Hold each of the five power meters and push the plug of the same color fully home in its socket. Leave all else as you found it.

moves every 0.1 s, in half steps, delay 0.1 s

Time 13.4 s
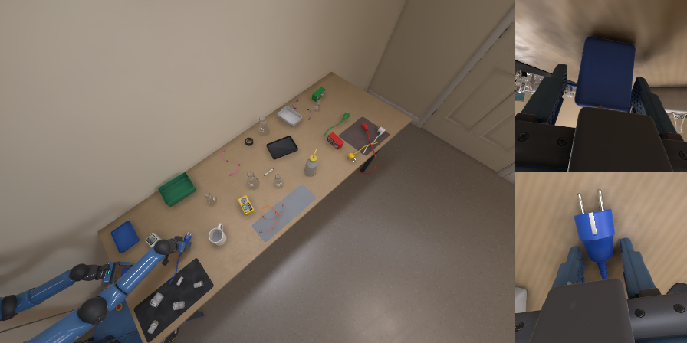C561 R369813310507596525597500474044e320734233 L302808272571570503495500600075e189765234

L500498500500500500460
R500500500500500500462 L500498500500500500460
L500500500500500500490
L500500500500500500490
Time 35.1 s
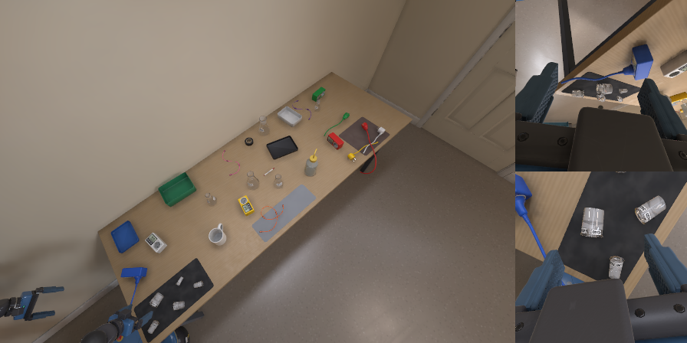C561 R347772231507594533598501479094e307748148 L245771237552585512523472593094e201745153

B476460543
B475458545
B475457546
B474457546
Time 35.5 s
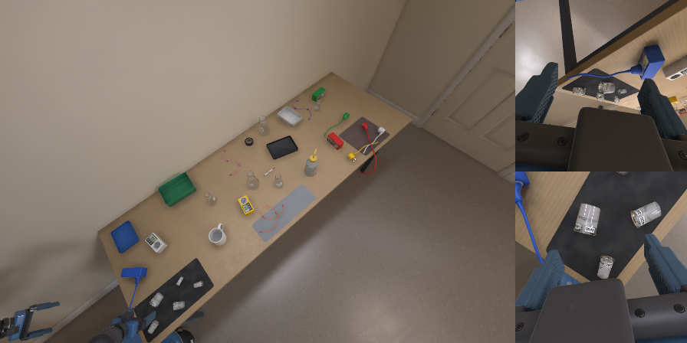C561 R350772229502594534600501492094e322748141 L248771222550585519510472596094e216745132

B474456547
B474455548
B474454549
B473454549
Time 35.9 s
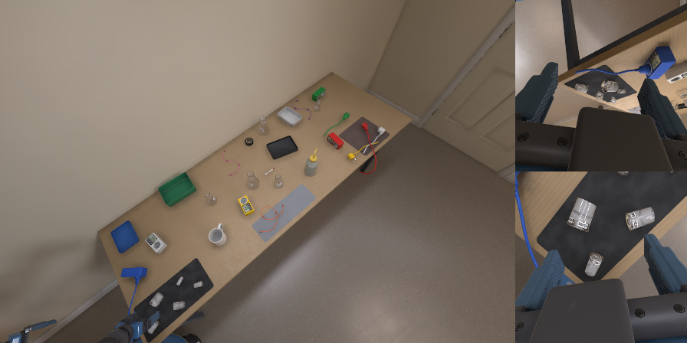C561 R355772228497594534600501507094e340748137 L255771205546585526496472596094e236745112

B473454549
B473454549
B473454549
B473454549
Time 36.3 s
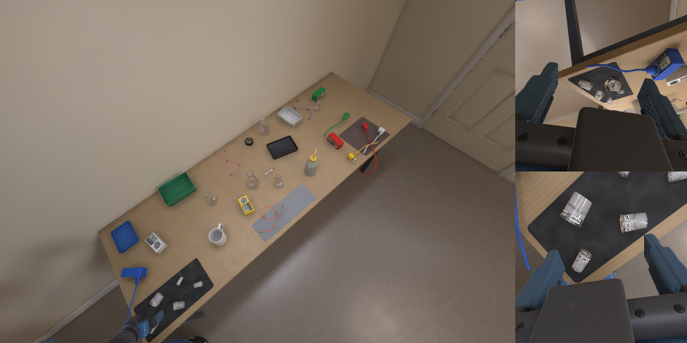C561 R359772227492594533598501522094e358748134 L264771189542585533482472594094e260745094

B473454549
B473455549
B474456548
B474456547
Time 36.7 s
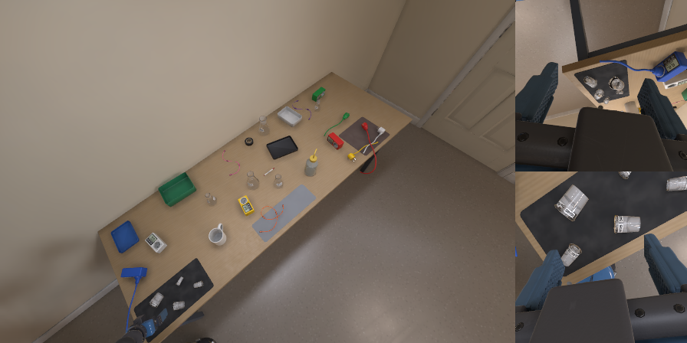C561 R364772227487594532593501536094e376748135 L275771175536585539468472590094e285745080

B474456546
B475457545
B476459544
B476460543
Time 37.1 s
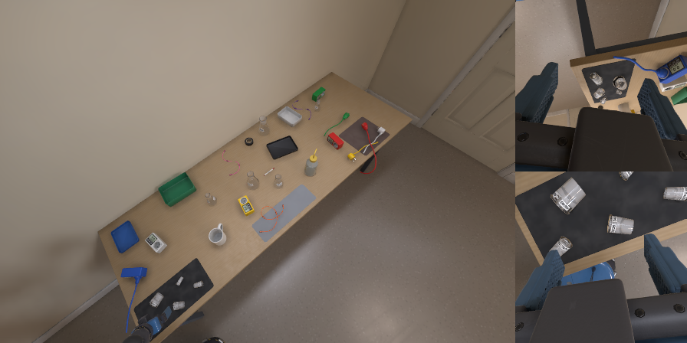C561 R368772227483594529587501549094e393748138 L288771164530585544455472585094e310745071

B477461542
B478462541
B478464539
B479465537
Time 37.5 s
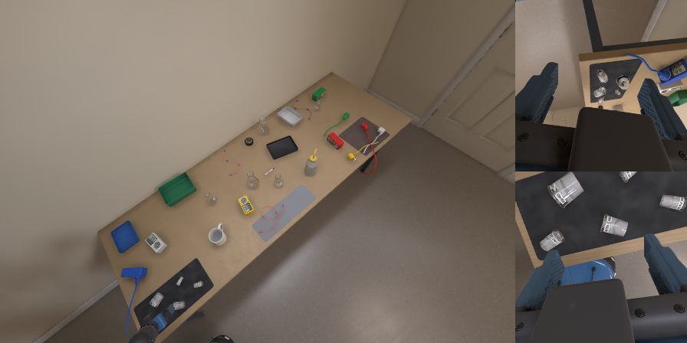C561 R372772228479594527580501560094e408748143 L300771155525585547445472579094e334745066

B480467535
B481469534
B482471532
B483472530
